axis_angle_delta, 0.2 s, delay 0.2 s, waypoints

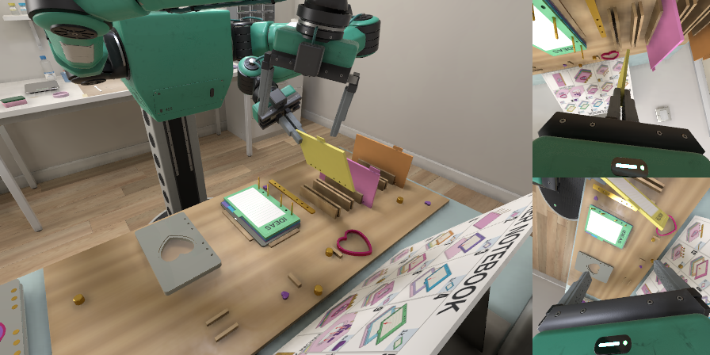R 684 -46 282, -14 -10 -99, 81 56 -17, 110. L 568 74 171, 87 3 -49, 15 93 33, 4. Base. Camera 996 -348 449, -67 50 -55, 60 80 0

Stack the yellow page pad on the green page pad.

right position: 0.0 0.0 0.1; rotation: 0.02 -0.71 0.70 0.6
left position: 0.5 -1.3 0.6; rotation: 0.78 -0.40 -0.47 28.9; gripper: 0.0
base: 0.0 0.0 0.1
